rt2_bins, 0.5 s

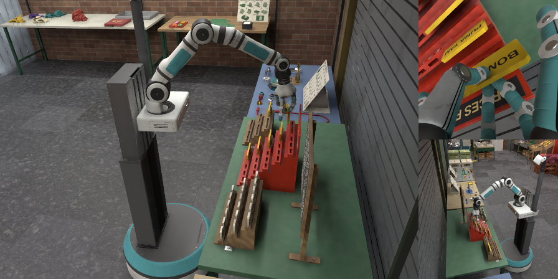R 704 106 315, 20 -1 -98, 98 -8 20, 5, tips 0 -10 146, 90 -30 145, 6 8 147, -6 8 146, -98 -32 141. Base. Camera 569 -1501 1144, -15 83 -54, 99 15 -5

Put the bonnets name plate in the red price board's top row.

0 139 107 114 128 127 128 255 128 128 128 127 129 129 128 128 128 128 128 128 128 128 128 128 128 128
